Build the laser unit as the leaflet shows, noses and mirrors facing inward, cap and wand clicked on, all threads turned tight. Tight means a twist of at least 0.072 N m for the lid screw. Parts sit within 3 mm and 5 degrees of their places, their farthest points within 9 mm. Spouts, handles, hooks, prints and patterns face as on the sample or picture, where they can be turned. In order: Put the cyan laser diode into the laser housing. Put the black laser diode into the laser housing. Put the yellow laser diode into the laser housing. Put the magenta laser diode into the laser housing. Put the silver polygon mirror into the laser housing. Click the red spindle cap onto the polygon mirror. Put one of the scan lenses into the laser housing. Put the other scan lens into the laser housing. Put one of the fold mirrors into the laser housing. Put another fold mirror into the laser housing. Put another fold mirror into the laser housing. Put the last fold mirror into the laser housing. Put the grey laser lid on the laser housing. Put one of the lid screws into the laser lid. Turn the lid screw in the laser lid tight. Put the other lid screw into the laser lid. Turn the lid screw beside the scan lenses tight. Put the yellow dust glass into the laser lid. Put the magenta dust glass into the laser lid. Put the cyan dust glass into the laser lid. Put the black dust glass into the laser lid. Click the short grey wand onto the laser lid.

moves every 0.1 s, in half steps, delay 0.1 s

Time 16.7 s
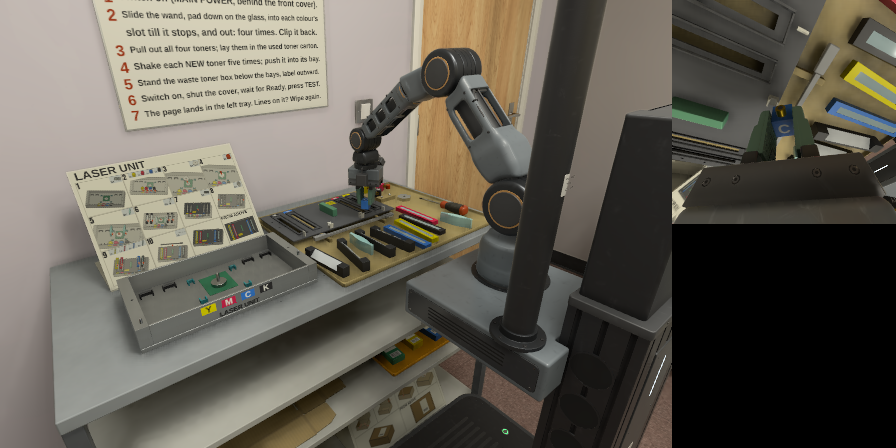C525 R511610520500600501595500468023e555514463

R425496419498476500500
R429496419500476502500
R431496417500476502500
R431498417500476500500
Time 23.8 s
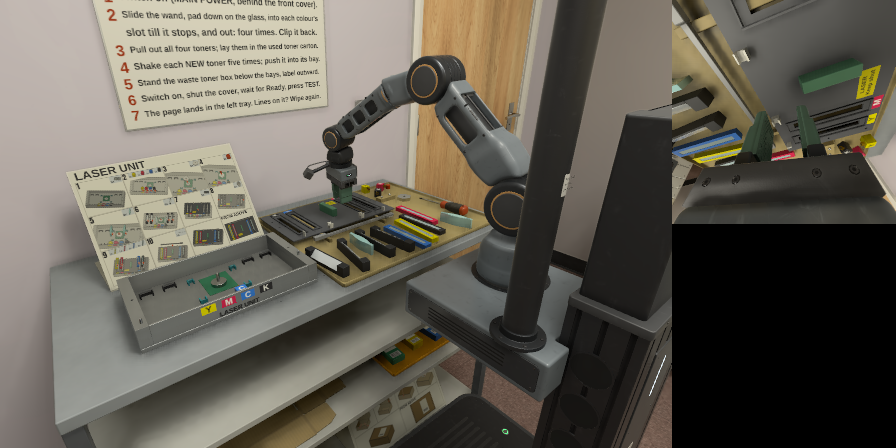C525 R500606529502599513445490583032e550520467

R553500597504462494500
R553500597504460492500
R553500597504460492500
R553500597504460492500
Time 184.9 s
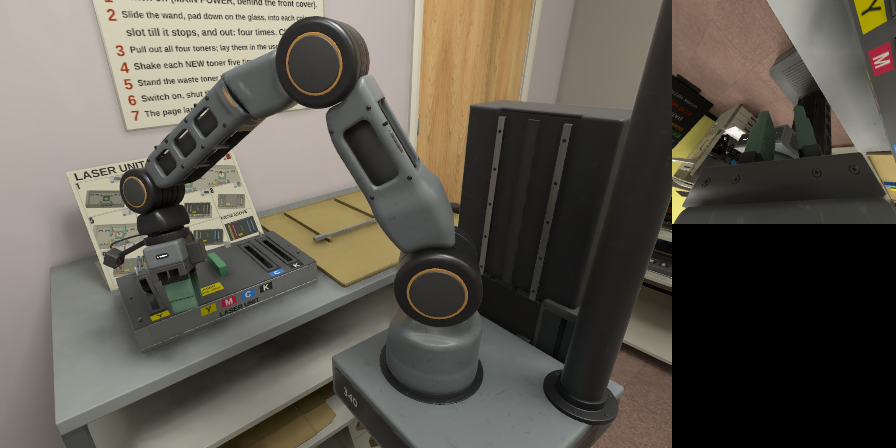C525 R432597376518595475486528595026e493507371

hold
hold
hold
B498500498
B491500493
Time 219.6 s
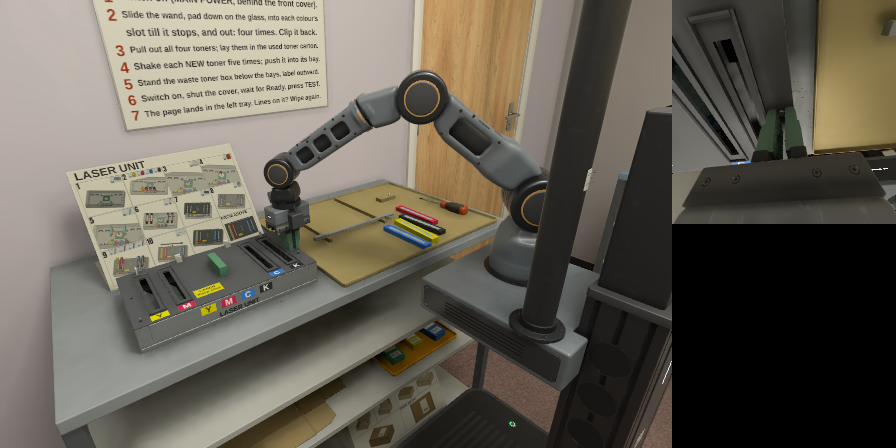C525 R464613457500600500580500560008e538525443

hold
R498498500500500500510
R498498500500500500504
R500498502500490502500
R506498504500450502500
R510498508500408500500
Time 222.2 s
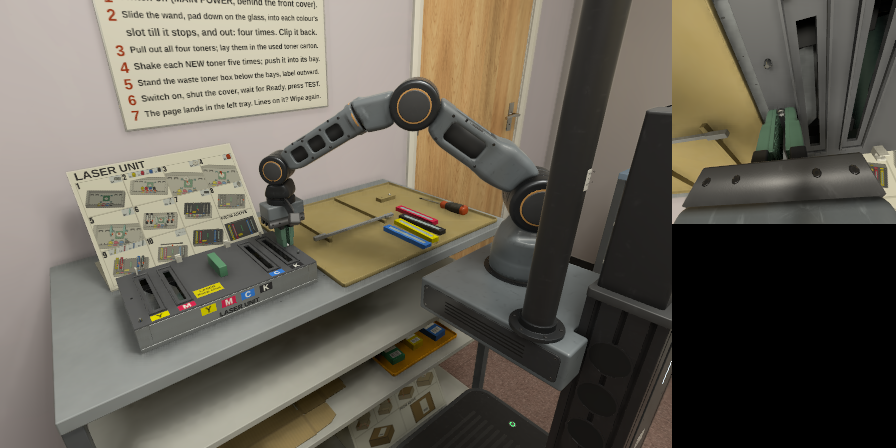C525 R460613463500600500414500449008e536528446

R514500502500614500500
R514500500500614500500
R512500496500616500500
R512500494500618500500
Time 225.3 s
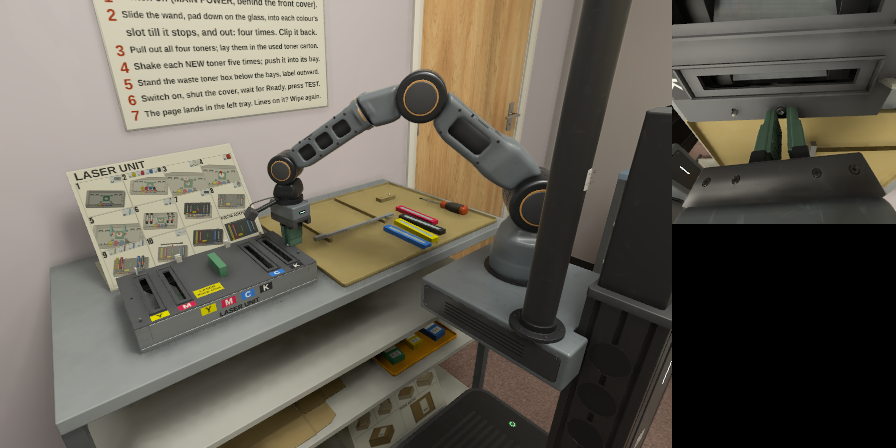C525 R464613464499600500417500555011e538525446

R486500504500384500500
R484500502500382500500
R486500496500382500500
R488500492502390500489
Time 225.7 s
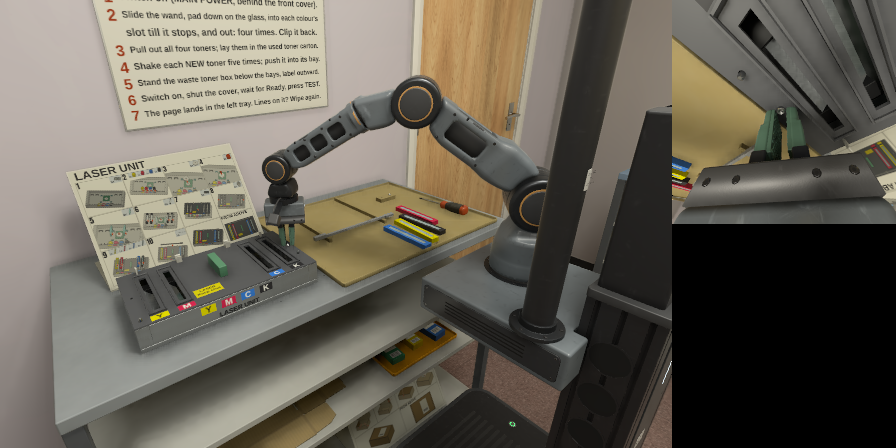C525 R461613464500600499405500470011e536528446

R494500494502432500500
R498500498500476500500
hold
R502500500500508500500
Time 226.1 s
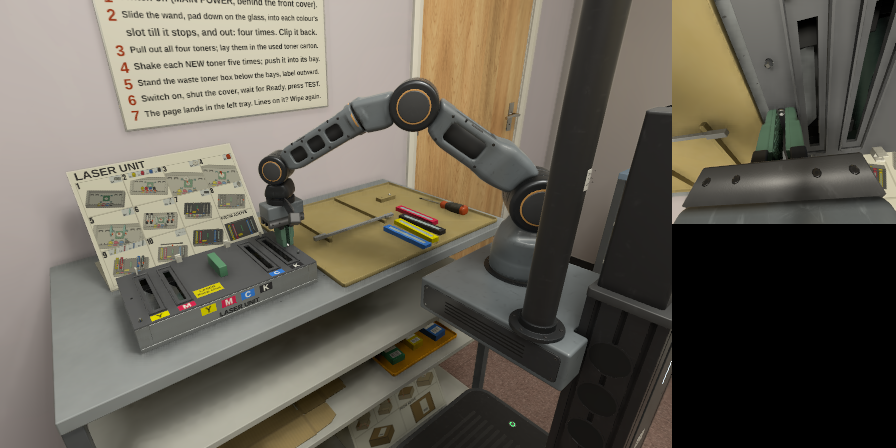C525 R460613463500600500418500443008e535528446

R506500502500550500500
R510500504500594500500
R512500502500614500500
R514500500500616500500
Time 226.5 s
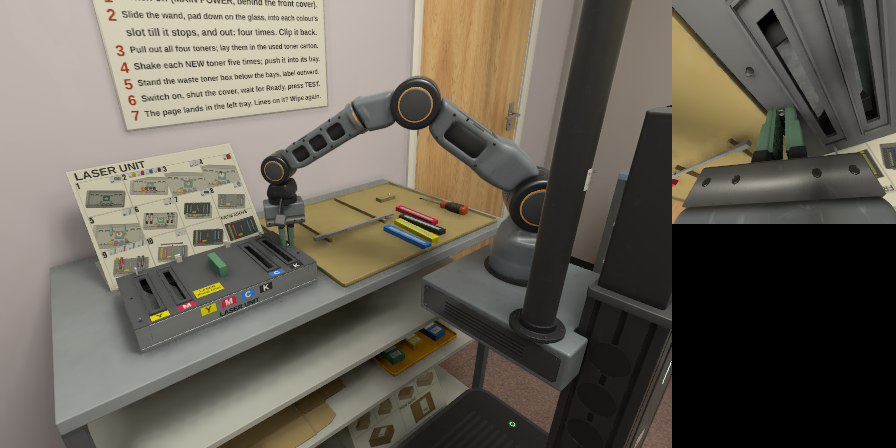C525 R462613464500600500400500497008e536527446

R512500496500618500500
R512500494500618500500
R510500490500616502500
R508500488500616500500
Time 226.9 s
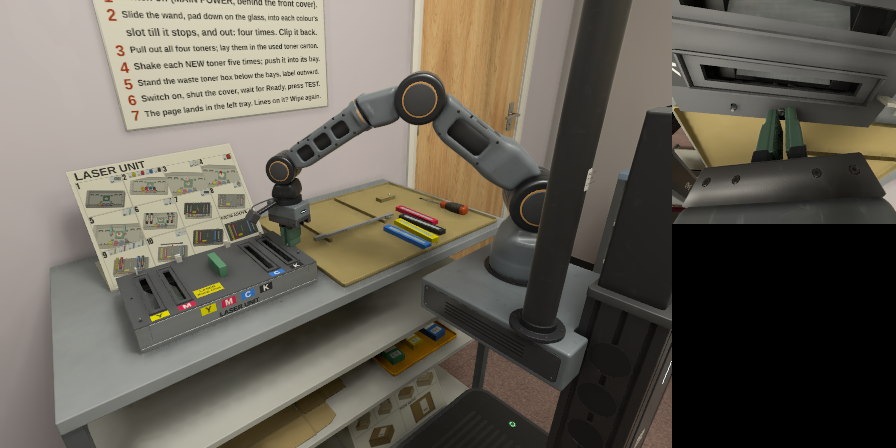C525 R465613462500600500435500576008e538525445

R504500486500616500500
R502500486500618500500
R498500486500618502500
R494500486500618502500
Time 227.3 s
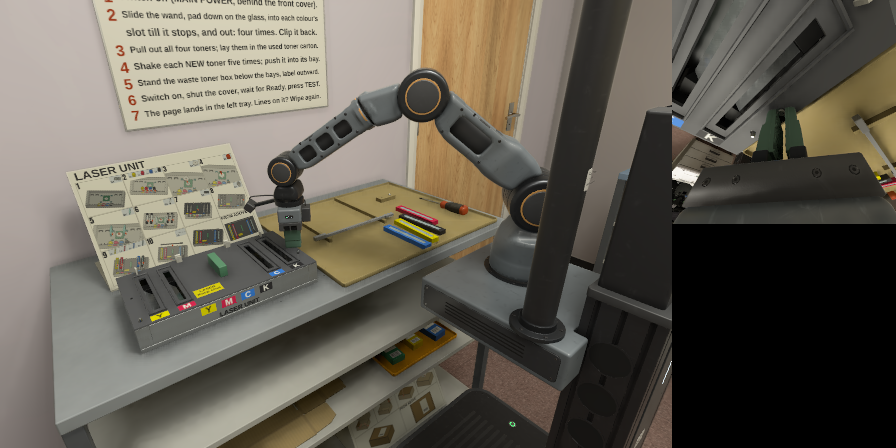C525 R465613459500600500518500598008e539524444

R492498488498616502500
R490498490498608502500
R492498494500570500500
R496498498500524500500
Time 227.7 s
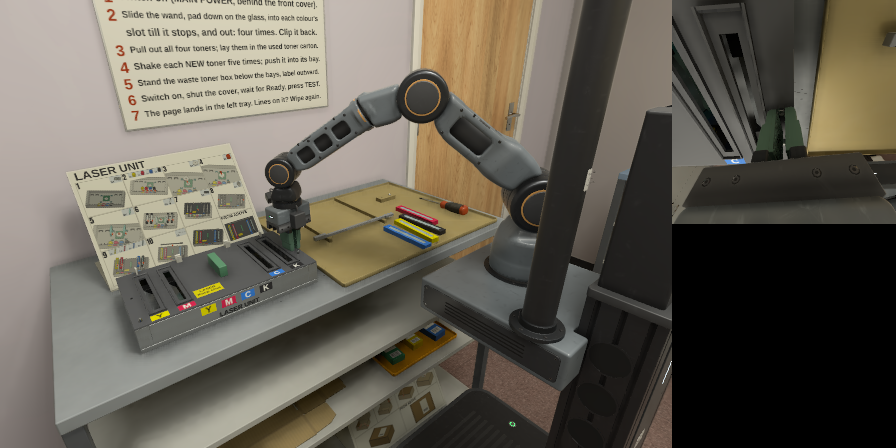C525 R464613457500600500579500561008e538524443

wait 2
R498498502500500502510
R498498502500500502504
R502498504500472500500
R508498506500426500500
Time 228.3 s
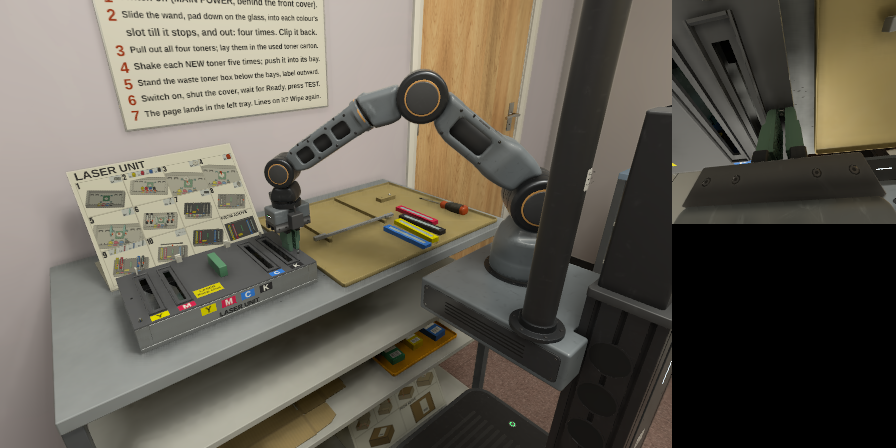C525 R464613457500600500579500562013e538524443

R510500506500394500500
R510500510500384500500
R504500518500384500500
R500500518500382500500
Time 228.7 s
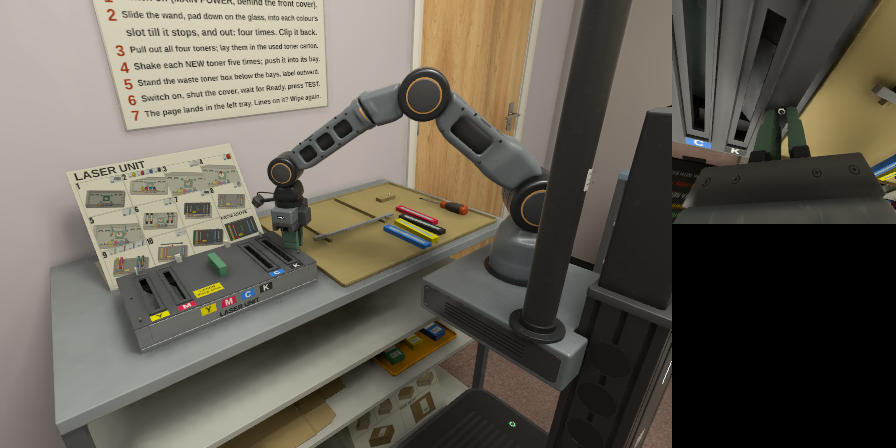C525 R466613460500600500513500599012e539523444

R496500516500382500500
R492500516500382500500
R490500512500384500500
R486500508500382500500
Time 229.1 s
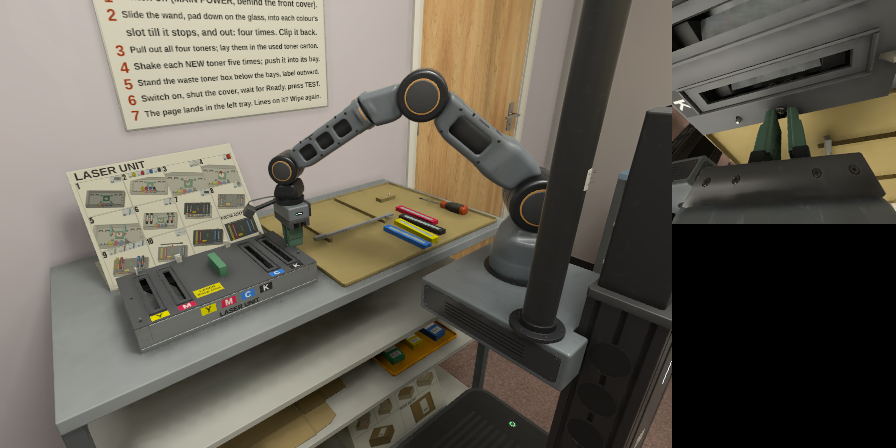C525 R465613463499600500431500573012e538525446

R484500506500382500500
R484500504500382500500
R486502498500382500500
R488502490500382500500
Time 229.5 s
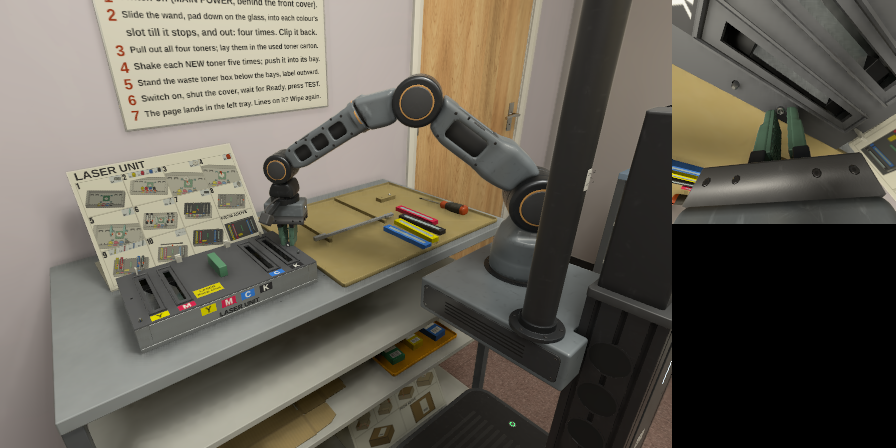C525 R461613464500600499400500493012e536528446

R492504490500408500488
R496502494500456500500
R500502498500488500500
hold
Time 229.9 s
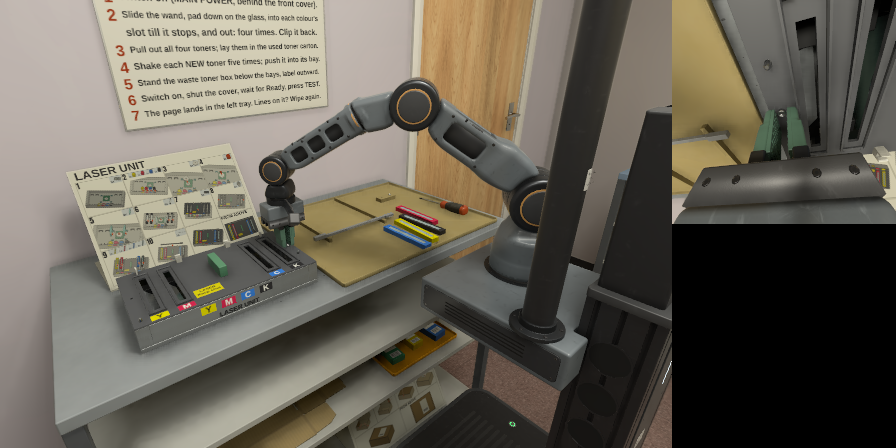C525 R460613463500600500418500443009e535528446

hold
hold
R504502500500528500500
R508504502500574500500
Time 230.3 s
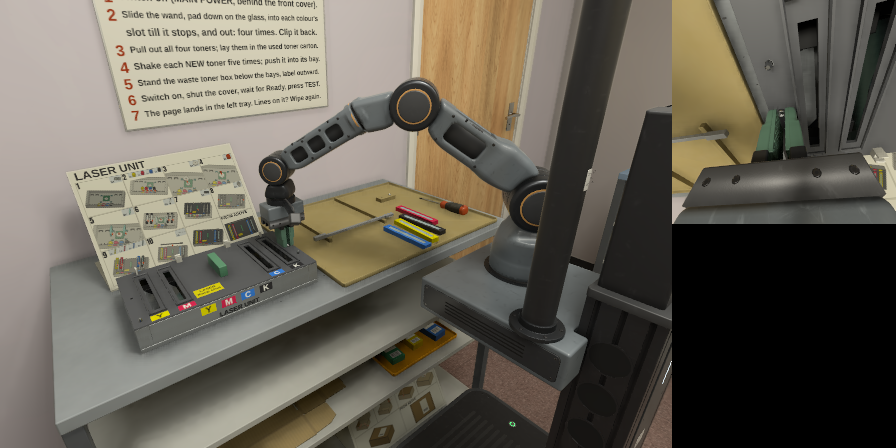C525 R460613463500600500414500449008e535528446

R512504502500608500500
R512504500500620500500
R512504496500618500500
R512504494500620500500
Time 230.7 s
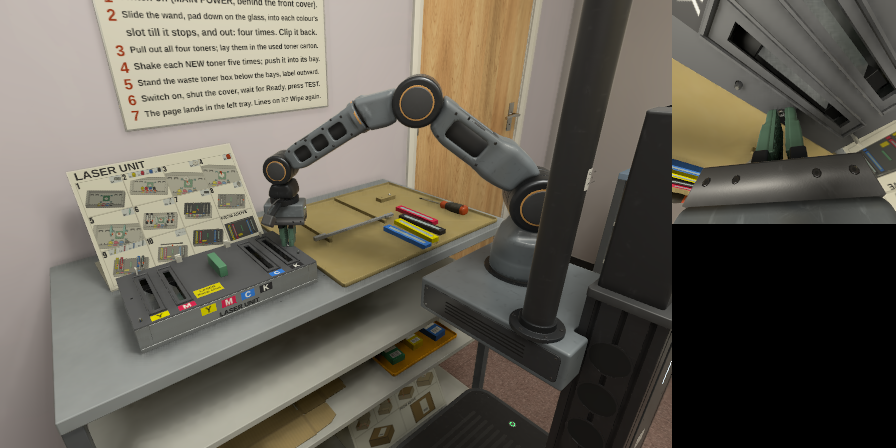C525 R463613463500600500404500529008e537526446

R510504492500620500500
R506504490500620500500
R504504488500620500500
R502504488500620500500
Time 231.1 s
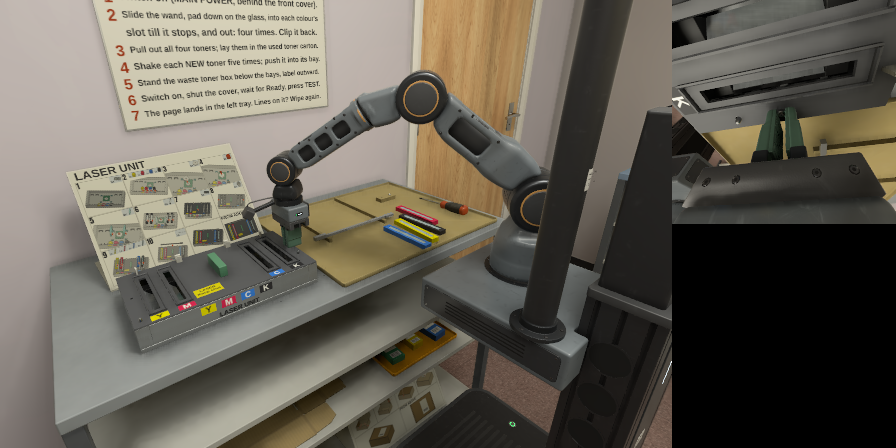C525 R465613461500600500462500592008e538525445

R500504488500622500500
R498504488500622500500
R496504488500620500500
R494504488500618500500
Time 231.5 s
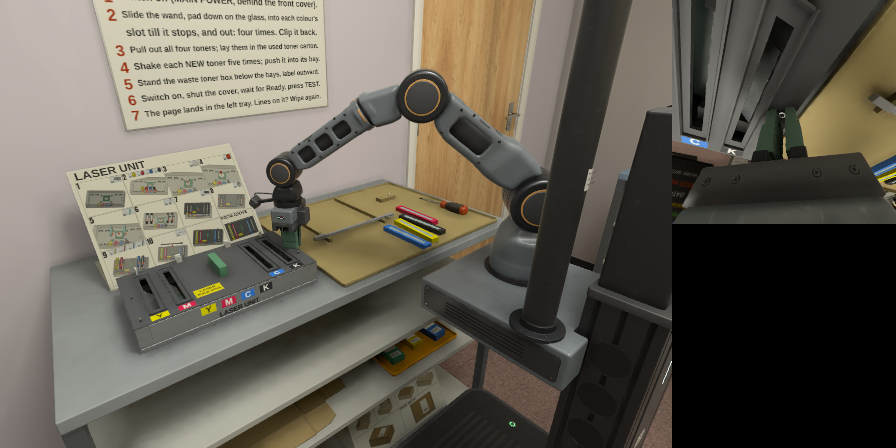C525 R464613459500600500548500588008e538524444

R494504492500592500500
R496504496500546500500
hold
hold
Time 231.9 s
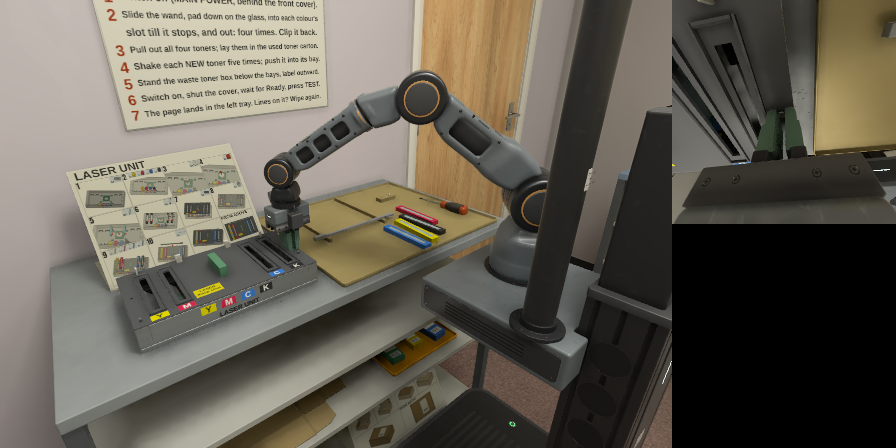C525 R464613458500600500580500561008e538525443

R500504500500500500510
R500504500500500500503
R500504500500492500500
R506502502500452500500
R510498504500408500500
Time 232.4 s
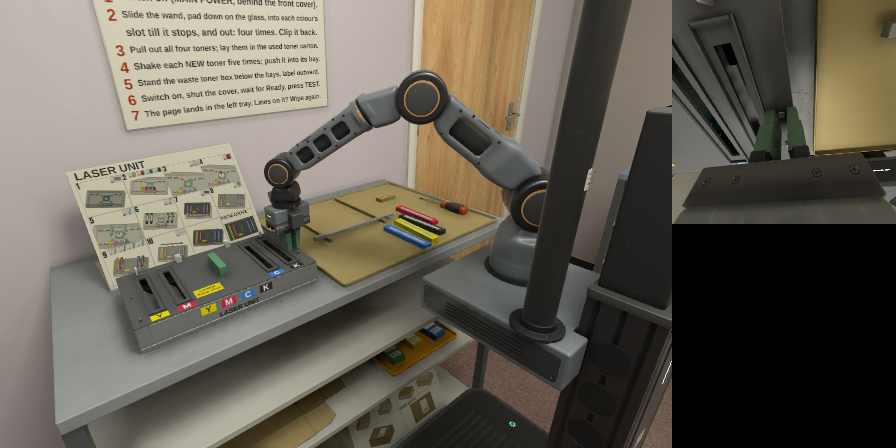C525 R464613458500600500575500566017e538524444

R512498504500386500500
R508498514500382500500
R502498518500380500500
R498500518500382500500
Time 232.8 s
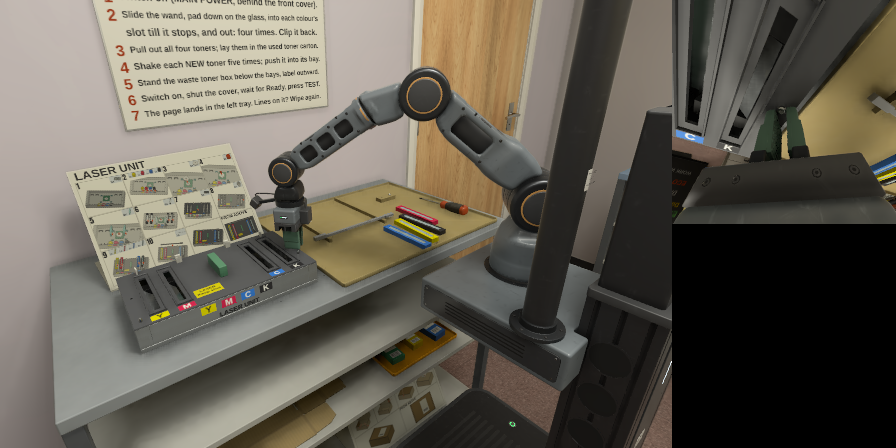C525 R466613460500600500502500600011e539523444

R494500516500382500500
R490500514500380500500
R488500512500382500500
R486500510500382500500
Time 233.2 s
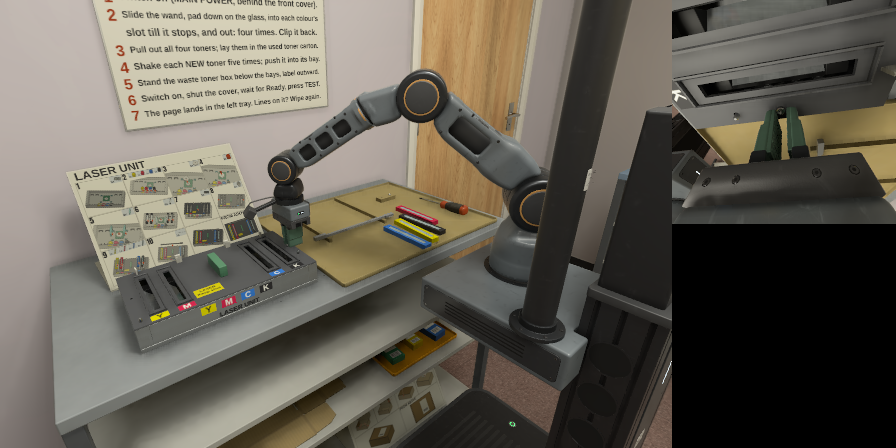C525 R464613463500600500423500564011e538525446

R484500504500382500500
R484500500500382500500
R486502494500382500500
R490504490500390500489
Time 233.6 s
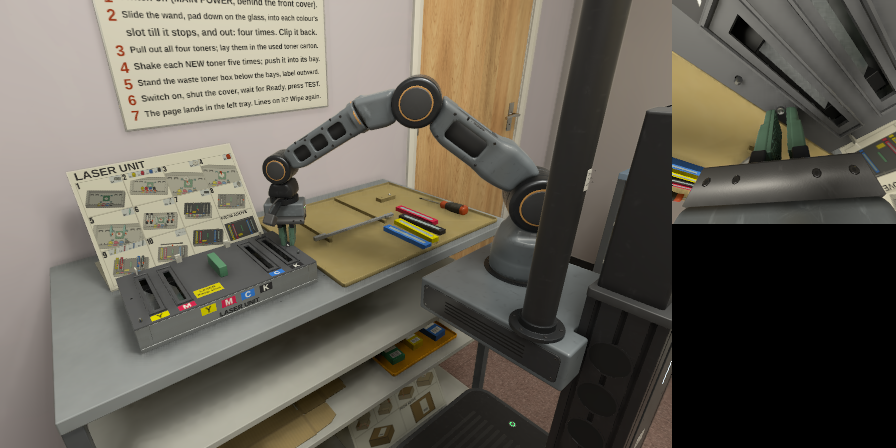C525 R461613464500600500402500481011e536528446

R494502492500432500500
R498502494500474500500
R500502498
hold
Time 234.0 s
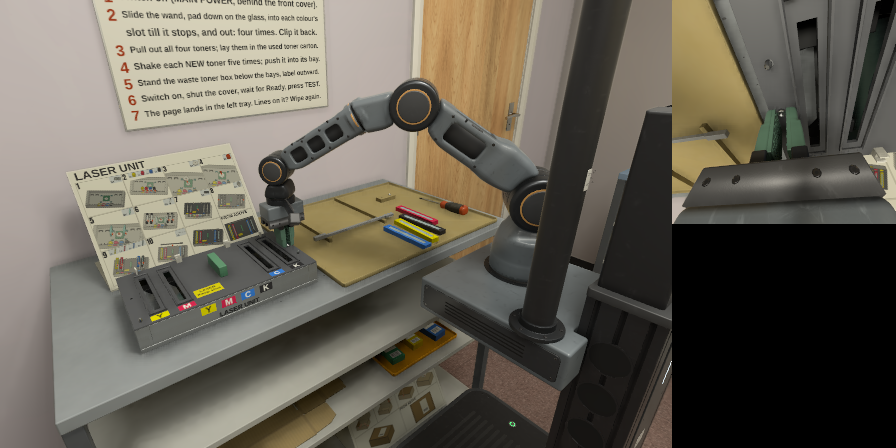C525 R460613463500600500418500443008e535528446

hold
R502502500500508500500
R506502502500546500500
R510504502500586500500
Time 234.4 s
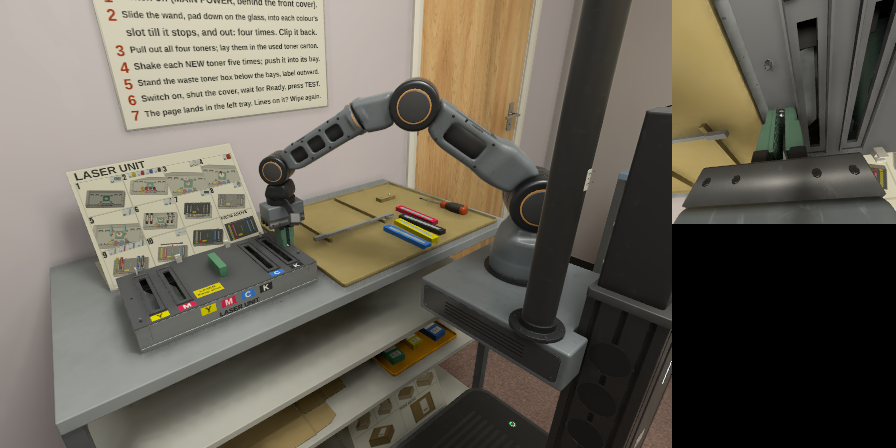C525 R460613463500600500415500448008e536528446

R510504502500604500500
R510504500500606500500
R510504498500610500500
R510504496500608500500
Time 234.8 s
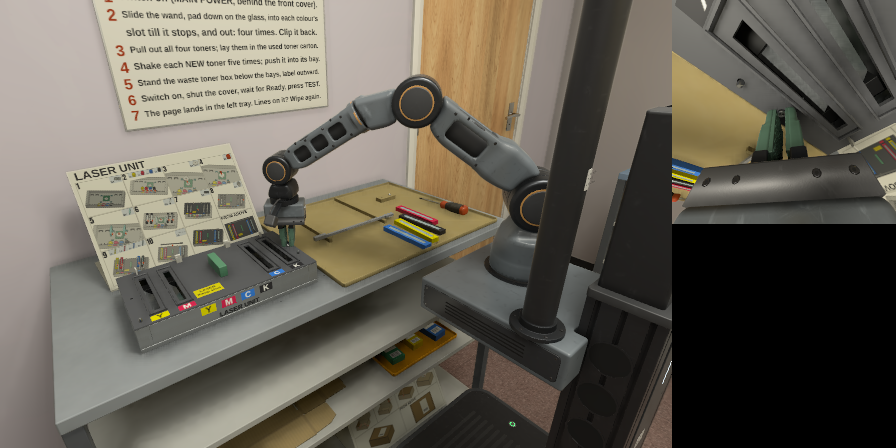C525 R463613463500600500402500521008e537526446

R508504494500608500500
R506504492500608500500
R504504490500608500500
R502504490500608500500
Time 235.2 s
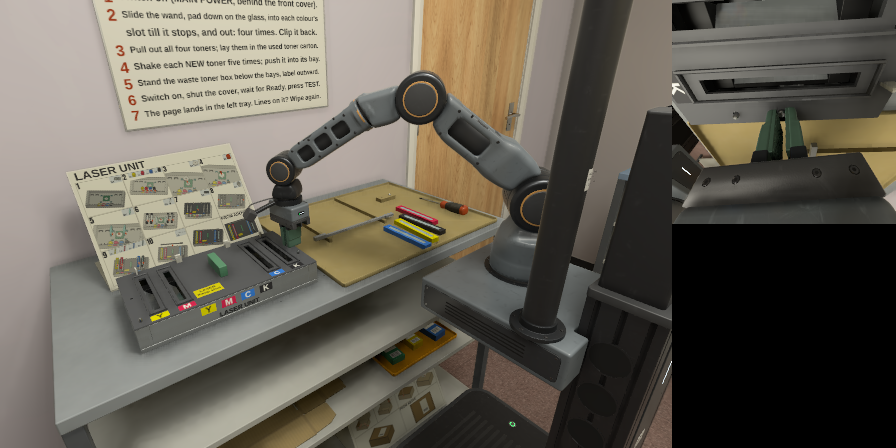C525 R465613462500600500447500585008e538525445

R502504488500608500500
R500504488500608500500
R498504488500608500500
R496504490500604500500
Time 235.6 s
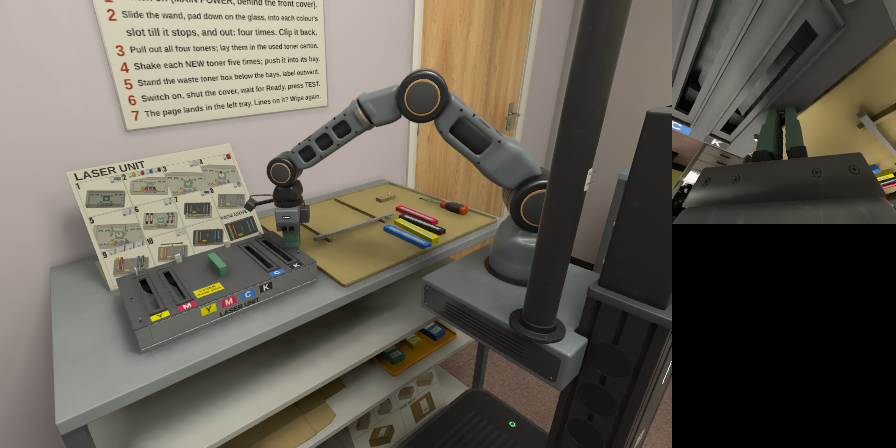C525 R465613459500600500524500597008e538524444

R496502492500576500500
R498498496500542500500
R498498498500518500500
hold
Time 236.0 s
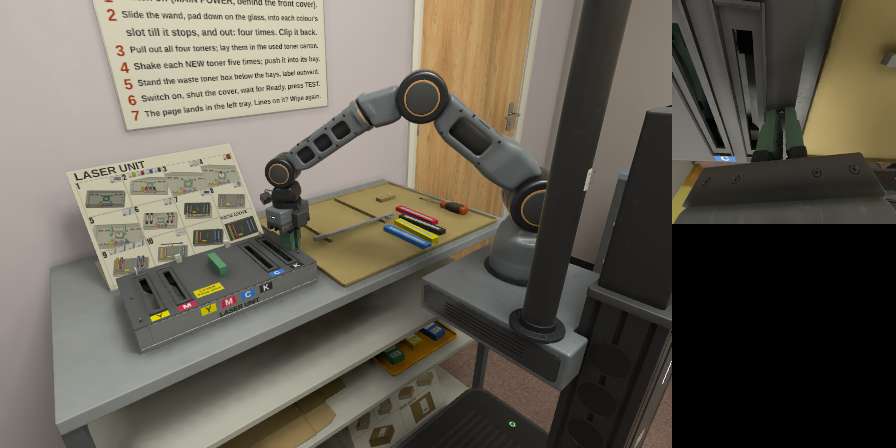C525 R464613458500600500565500576008e538524443

hold
R498498500500512500500
R498498498500520500500
R498498500500516502500
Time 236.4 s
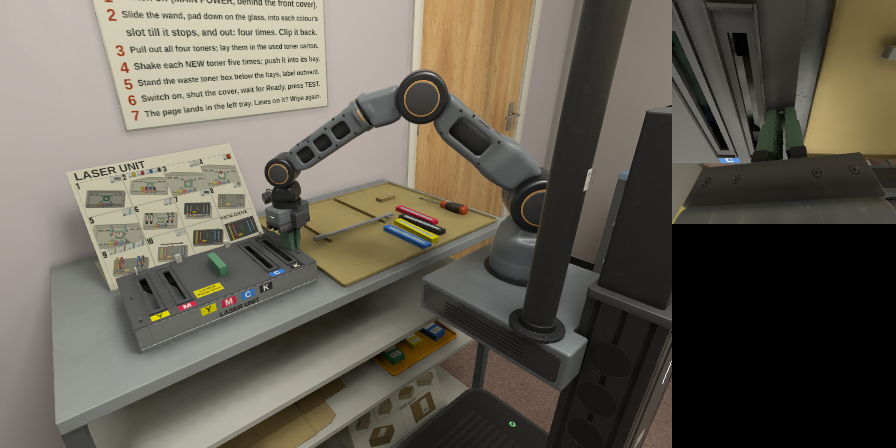C525 R464613458500600500570500571008e538525443

hold
hold
R498498500500512500500
R498498498500520500500
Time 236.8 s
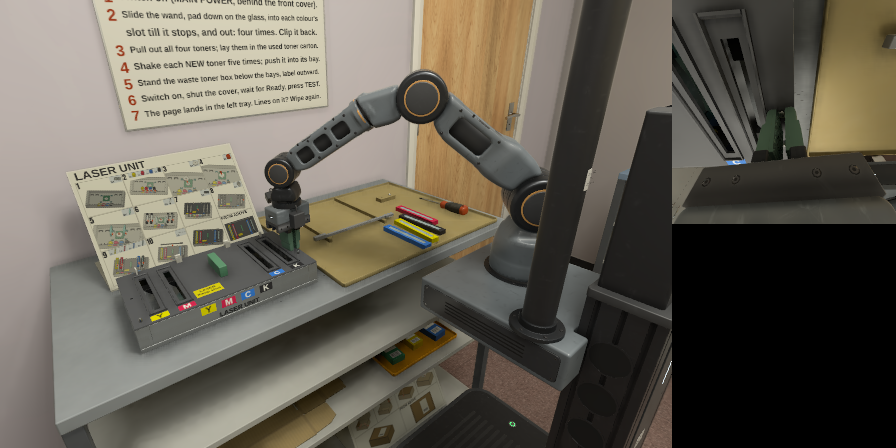C525 R464613458500600500574500567008e538525443

R498498498500514500500
hold
hold
R500498500500502500510
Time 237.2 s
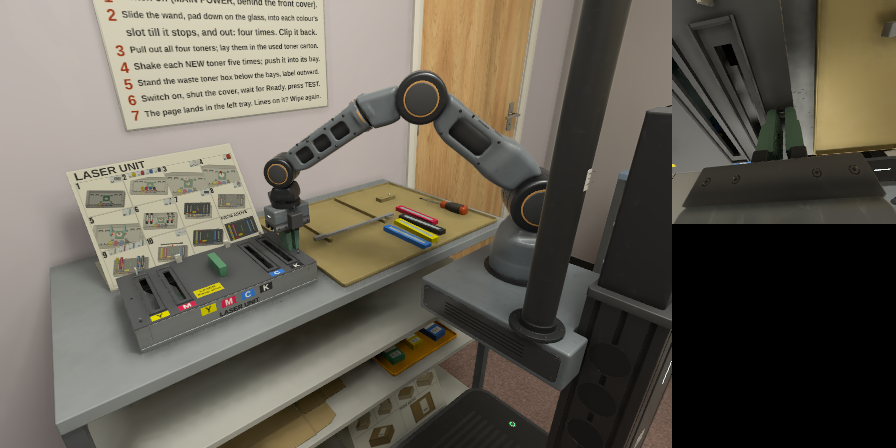C525 R464613458500600500580500560008e538525443

R500498500500500500503
hold
hold
hold
hold
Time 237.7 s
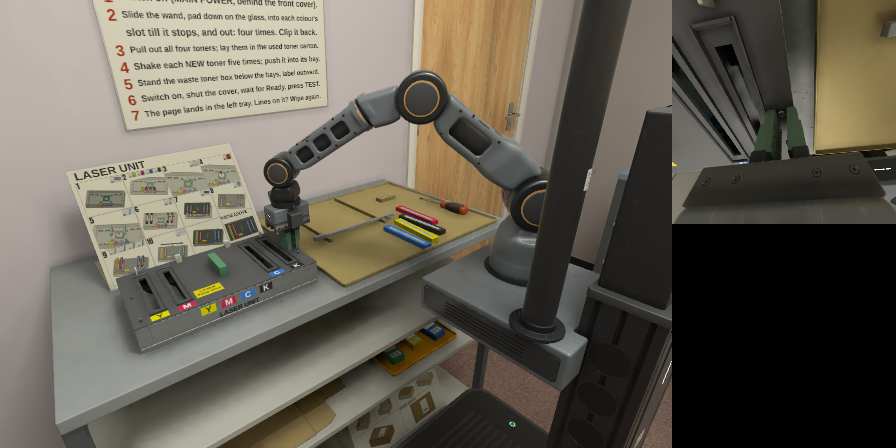C525 R464613458500600500580500561011e538525443

hold
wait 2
R500486500
R502470504500500500510
R510456516500492500500
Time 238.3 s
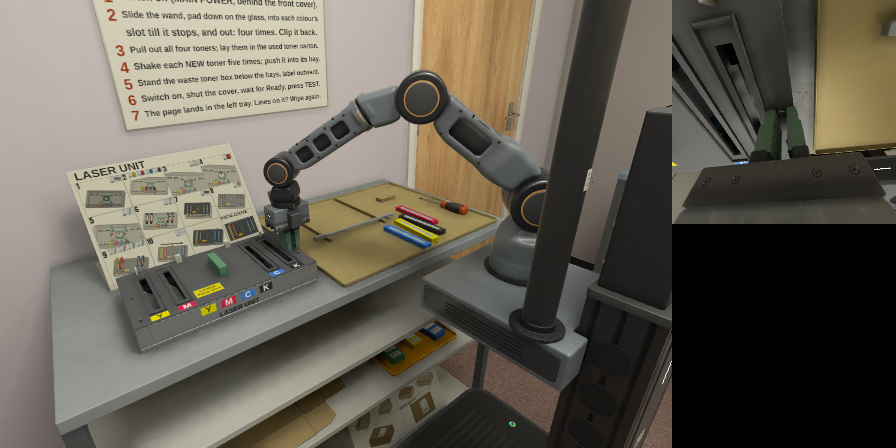C525 R464611458500600500580500561011e539523443

R523454534500482500500
R539468557500468500500
R549484577500458500500
R555496587500454500500
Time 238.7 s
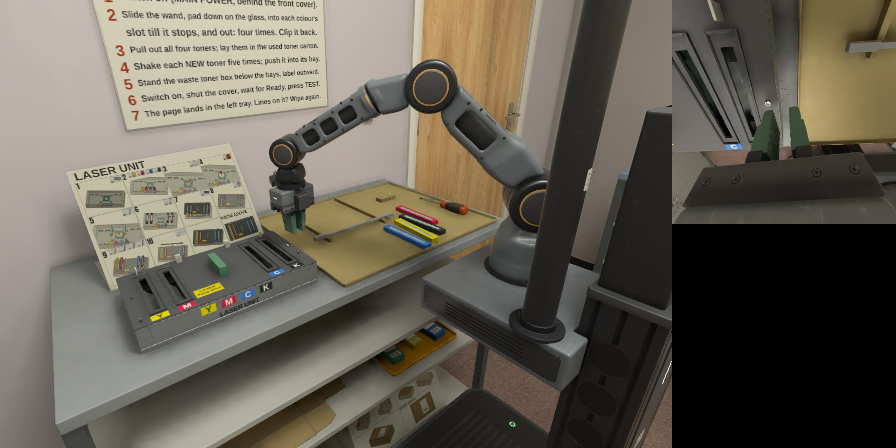C525 R470603467500600500567500574021e545518447

R557500587500452500500
R559500589500450500500
R561500593500450500500
R559500591500450498500
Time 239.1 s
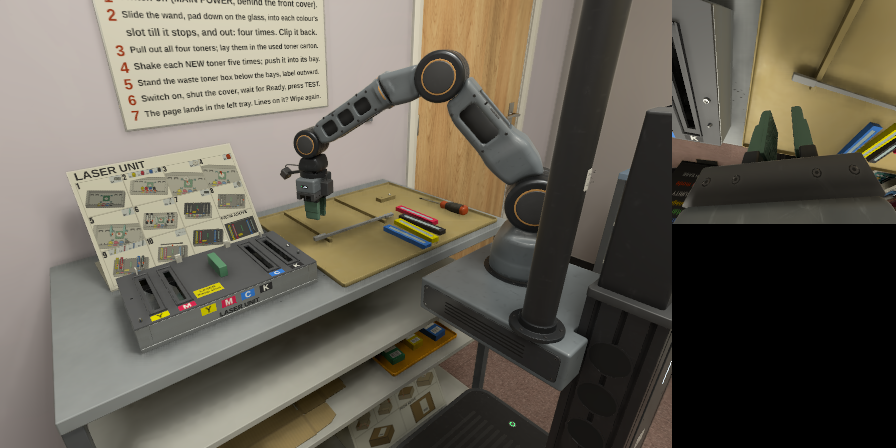C525 R482603487499600500537501593021e552515455

R559500589502450498500
R557500587502450500500
R559498591500450500500
R559500591500450500500
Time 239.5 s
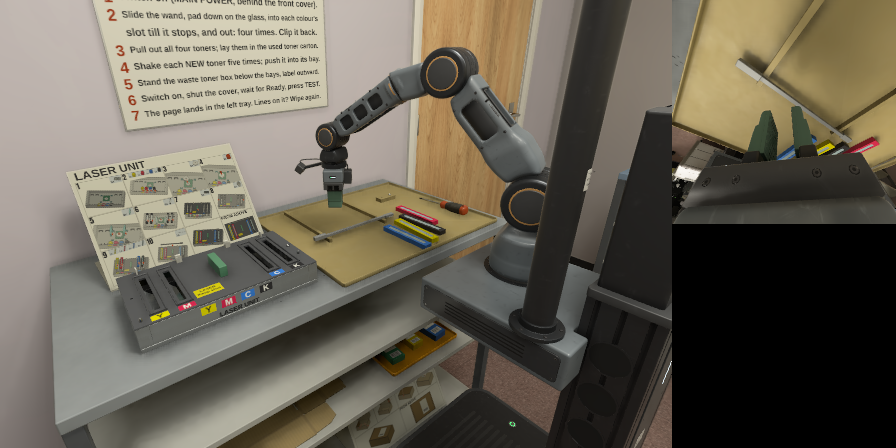C525 R495602507499600500499500600021e557515463

R557500589500450500500
R557500589502450500500
R557500591502450500500
R559500591500450498500
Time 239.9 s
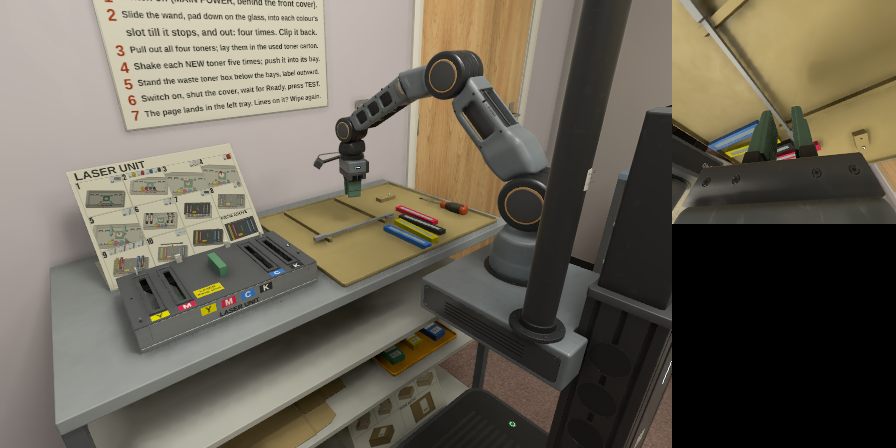C525 R508602527499600500463500593021e561518471

R559500589500450498500
R559502589502450500500
R557500589502450502500
R557500591500450500500
